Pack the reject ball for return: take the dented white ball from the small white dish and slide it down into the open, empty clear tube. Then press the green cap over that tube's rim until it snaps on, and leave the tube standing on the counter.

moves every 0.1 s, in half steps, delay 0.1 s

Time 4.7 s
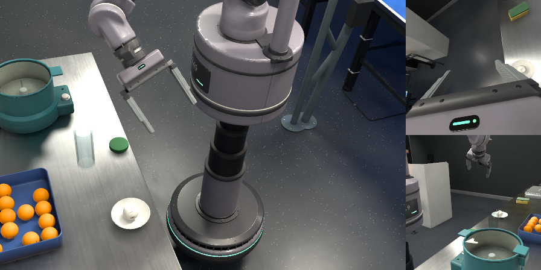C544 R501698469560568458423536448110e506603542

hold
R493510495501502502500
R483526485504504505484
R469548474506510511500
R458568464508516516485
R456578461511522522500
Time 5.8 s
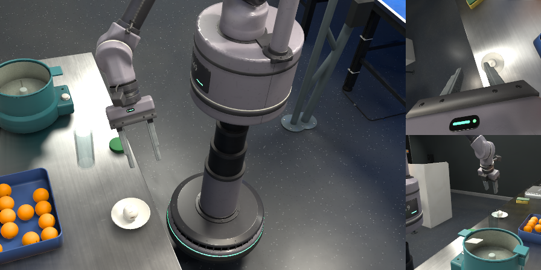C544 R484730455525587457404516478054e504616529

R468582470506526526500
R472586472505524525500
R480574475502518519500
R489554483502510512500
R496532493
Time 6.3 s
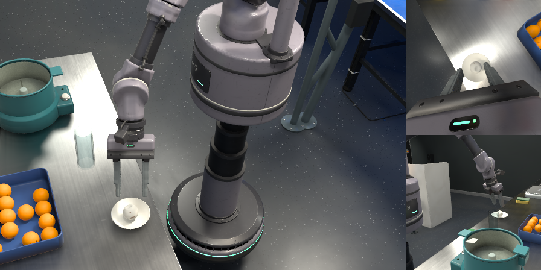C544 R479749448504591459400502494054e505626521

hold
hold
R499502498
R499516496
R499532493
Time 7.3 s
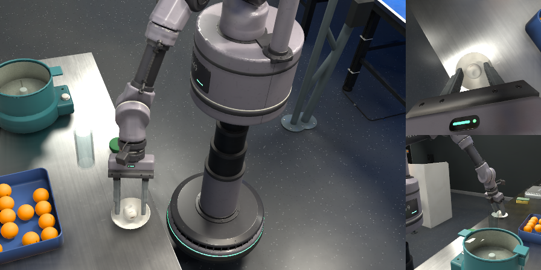C544 R478762446502591459400500495054e504638516

hold
R500500500
R497500500500500500482
hold
R500500500
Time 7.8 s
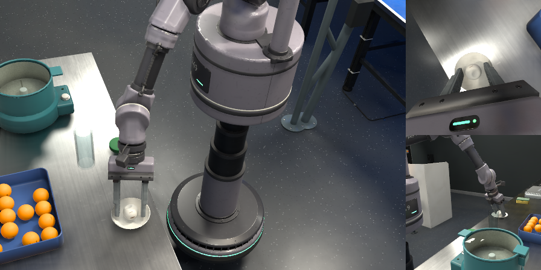C544 R478763445502591458400500495054e504639515

hold
hold
hold
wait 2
R498480501500502500500
R495456507500504500500
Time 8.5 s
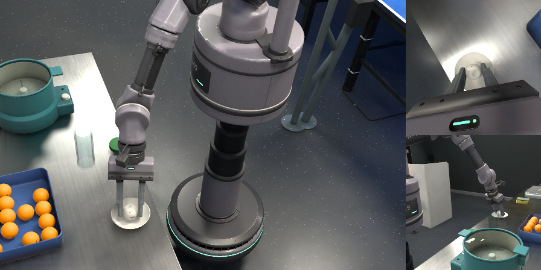C544 R478763445502591458400500495039e504639515

R488432520502508499500
R480418532502512499500
R468418547503514500500
R460426558503516500500
R455434568503518497500
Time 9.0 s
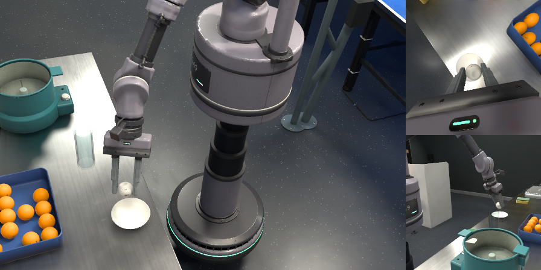C544 R473745452497591458400499504039e505623523

R451442573503520497500
R447450577504520499500
R445458581504518499500
R442464584503518500500
R440472585503516500500
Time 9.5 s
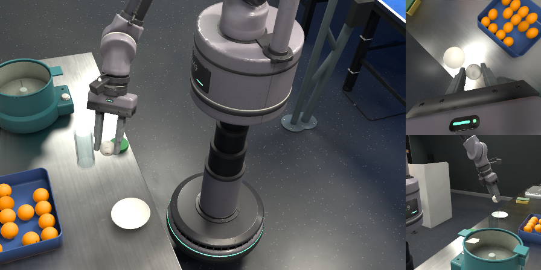C544 R460730471491591460402500521039e503609537

R443480585504514499500
R446488580503512500500
R458498563
R472504541
R486506521
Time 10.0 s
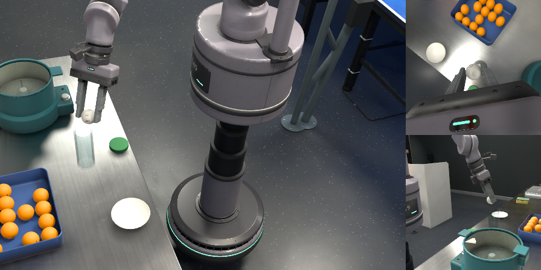C544 R445724492487592462405500532039e499604549

hold
hold
hold
R494510487502502499500
R488522476
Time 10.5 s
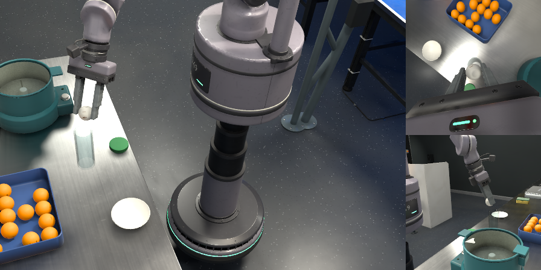C544 R444725495487592463405500532039e498604550

R488532476
R492536484
R496530493
R500522497498500501514
R502512499500500500509
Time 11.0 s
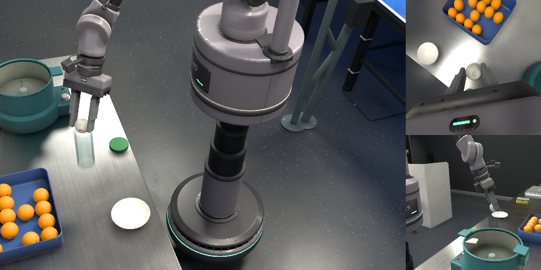C544 R441734490487592463406500533039e494612545

hold
hold
hold
hold
hold
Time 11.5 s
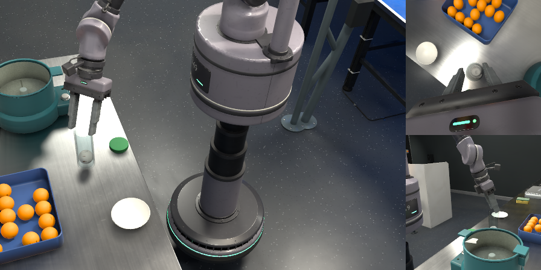C544 R441735490487592463406500533048e493612545

hold
hold
hold
R513490515
R528484531500498500515
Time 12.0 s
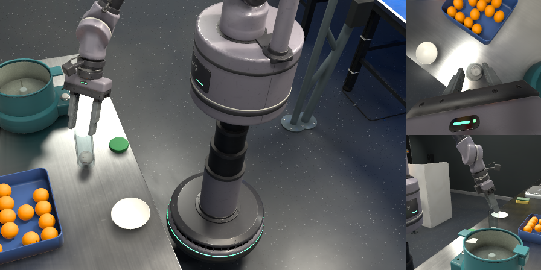C544 R441735490487592463406500533048e493612545

R547496552500494500500
R562518566502490499524
R564542569502488499500
R562562563502488499500
R550578549502490499500
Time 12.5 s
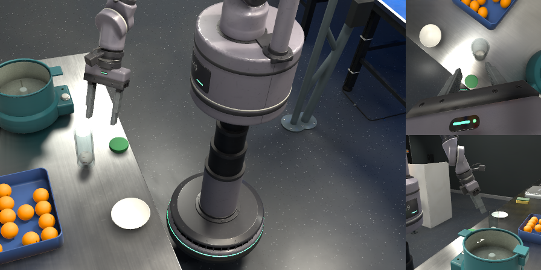C544 R456739506490592463403500526072e495607551

R538584534502492499500
R522570518502494499500
R509548505
R503524500
hold
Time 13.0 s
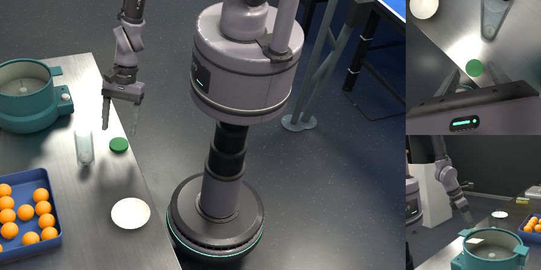C544 R463756512493593463402500521072e487617548

hold
hold
R499514496
R498530494500498500500
R496536493
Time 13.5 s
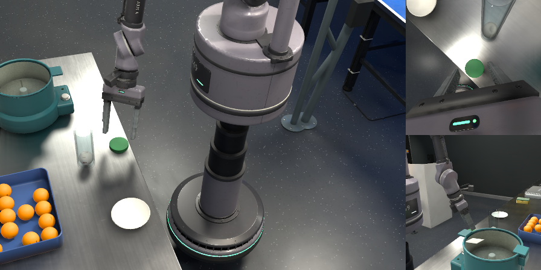C544 R463759511493593463402500520072e487618548

R498536494
R499530496
R499522496
R499510496
hold
